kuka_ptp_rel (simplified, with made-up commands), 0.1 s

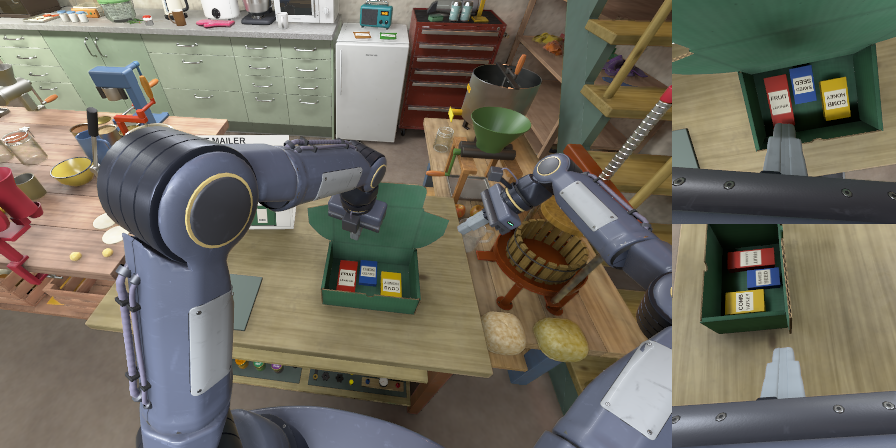R joints 30 60 54 54 -29 83 -84, 612 -200 187, -4 59 -81, 100 7 0, 0. L joints -42 35 -24 90 -12 55 16, 508 61 226, 19 2 -98, -20 -98 -6, 0. Torso joints 527. Base. Head 11 47. Camera 52 14 741, 67 14 -73, 20 -98 0

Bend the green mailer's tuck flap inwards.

L: PTP_REL {A1 0.36, A2 -0.17, A3 1.10, A4 -3.37, A5 -0.81, A6 3.42, A7 -4.21}
